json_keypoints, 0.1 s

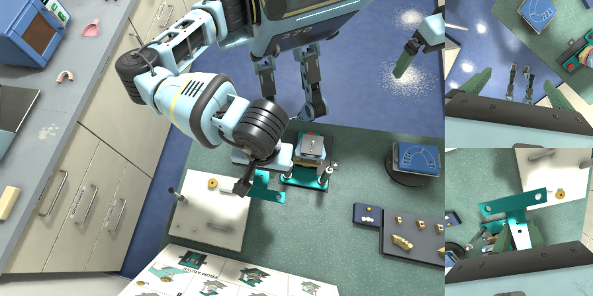R 530 -290 144, 0 0 -100, -46 -89 0, 33. L 420 112 213, 0 0 -100, 0 -100 0, 110. Base. Camera 725 -340 733, -43 -4 -90, 24 96 -15
{"right": {"points": [530.2, -289.7, 263.6, 542.8, -266.6, 143.5, 518.0, -313.9, 143.7]}, "left": {"points": [419.7, 111.9, 333.4, 419.8, 46.9, 213.4, 419.6, 176.9, 213.3]}, "base": [0.0, 0.0, 0.000]}

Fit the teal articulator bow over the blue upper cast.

{"right": {"points": [516.9, -234.3, 276.5, 527.4, -214.3, 156.5, 506.3, -254.5, 156.5]}, "left": {"points": [419.5, 111.7, 333.7, 419.7, 46.6, 213.7, 419.5, 176.6, 213.7]}}
